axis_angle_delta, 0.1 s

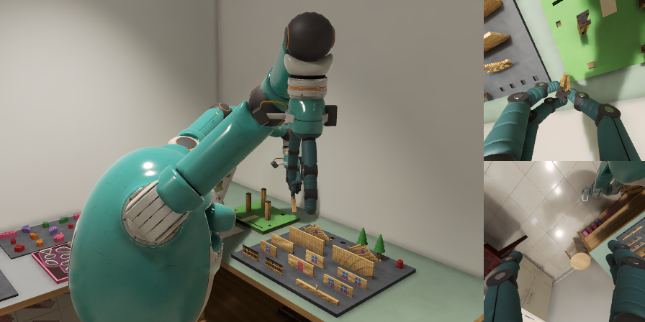R 307 -437 525, 0 0 -100, 0 100 0, 126, tips 0 -75 146, 12 74 147, -12 74 147. L 419 627 132, 10 -14 -98, -27 95 -17, 2, tips 0 12 145, 12 -14 147, -12 -2 144. Base. Camera 200 -1184 789, 1 96 -28, 100 -1 0

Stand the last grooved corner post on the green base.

right position: 0.0 0.0 0.0
left position: -1.3 2.0 0.0; rotation: -0.05 -0.05 1.00 19.4; gripper: 0.0; thumb: 0.0 -0.7 -0.3; index: 0.0 0.9 -0.3; middle: 0.0 0.0 0.0
base: 0.0 0.0 0.0
